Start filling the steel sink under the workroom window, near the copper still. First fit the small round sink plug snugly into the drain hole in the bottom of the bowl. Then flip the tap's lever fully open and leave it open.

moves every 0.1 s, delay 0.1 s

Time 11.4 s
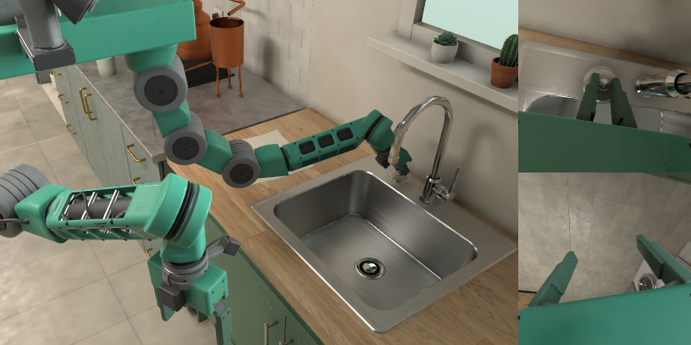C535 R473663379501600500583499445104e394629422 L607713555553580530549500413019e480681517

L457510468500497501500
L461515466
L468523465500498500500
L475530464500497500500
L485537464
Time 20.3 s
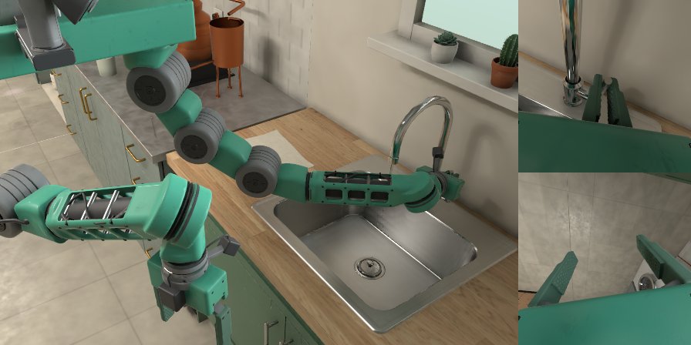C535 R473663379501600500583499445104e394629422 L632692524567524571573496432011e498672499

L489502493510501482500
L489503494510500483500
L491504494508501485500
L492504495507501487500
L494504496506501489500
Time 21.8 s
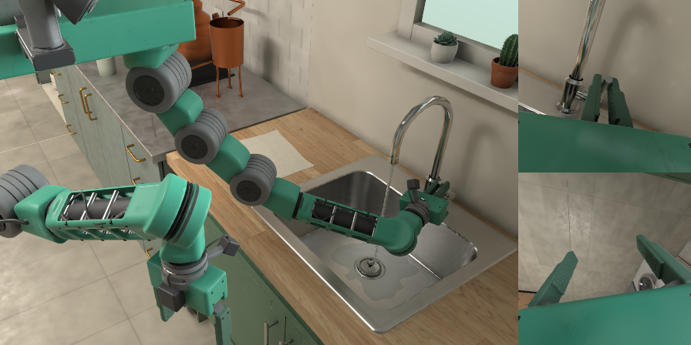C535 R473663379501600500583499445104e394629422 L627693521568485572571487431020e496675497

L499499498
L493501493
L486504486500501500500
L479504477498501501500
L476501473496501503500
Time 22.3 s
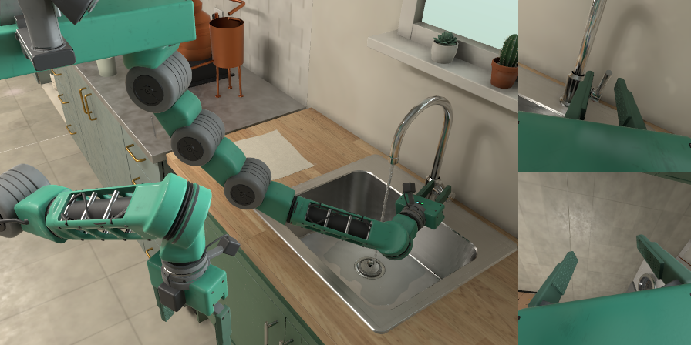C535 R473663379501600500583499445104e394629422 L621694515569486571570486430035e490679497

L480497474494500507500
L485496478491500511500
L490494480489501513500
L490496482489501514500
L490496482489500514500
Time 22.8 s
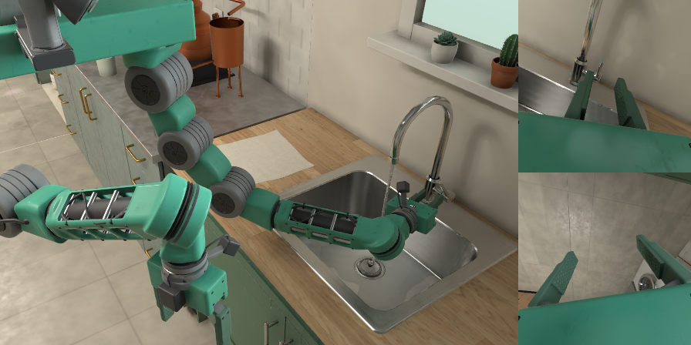C535 R473663379501600500583499445104e394629422 L613692504570511571571489431035e481682495

L490496482489500514500
L491495482490501513500
L491497484491501512500
L493497488493500509500
L496497491495500505500
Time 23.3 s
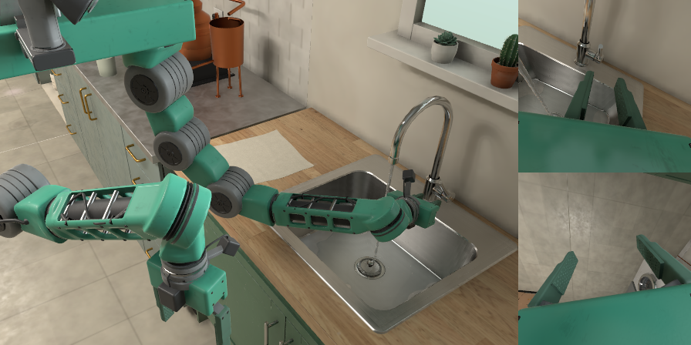C535 R473663379501600500583499445104e394629422 L609691496566535566572493431035e481681493

L498499496497500503500
L499500499
hold
hold
hold
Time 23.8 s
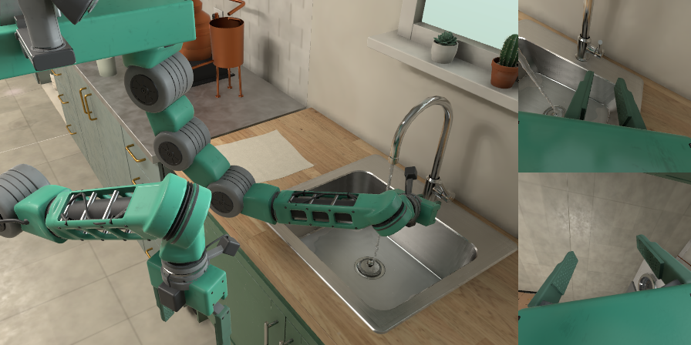C535 R473663379501600500583499445104e394629422 L608690494565540565573493432035e482680493

hold
hold
hold
hold
hold
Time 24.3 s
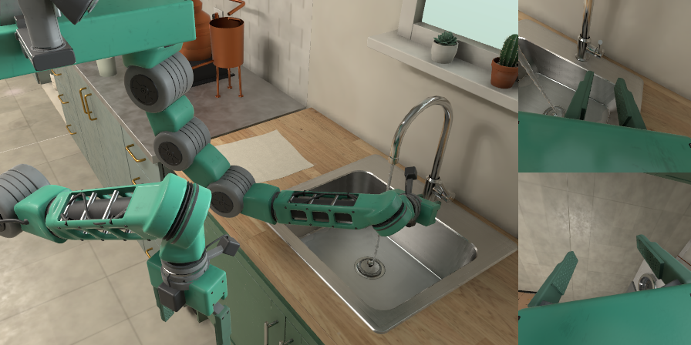C535 R473663379501600500583499445104e394629422 L608690494565540565573493432035e482680493

hold
hold
hold
hold
hold
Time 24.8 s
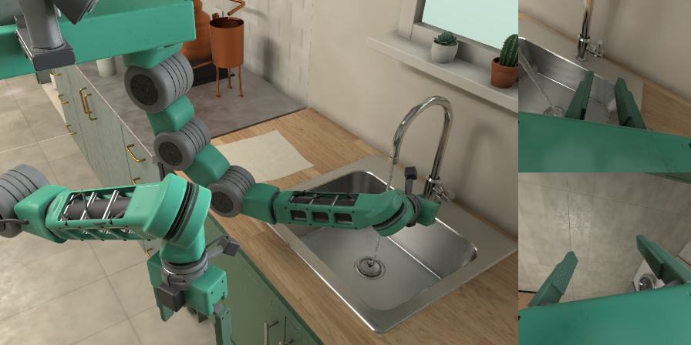C535 R473663379501600500583499445104e394629422 L608690494565540565573493432035e482680493

hold
hold
hold
hold
hold
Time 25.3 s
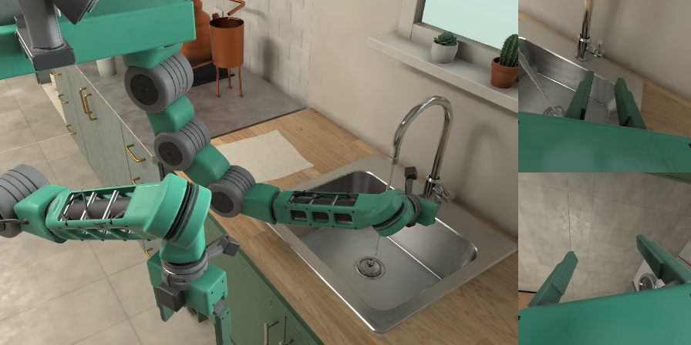C535 R473663379501600500583499445104e394629422 L608690494565540565573493432035e482680493

done
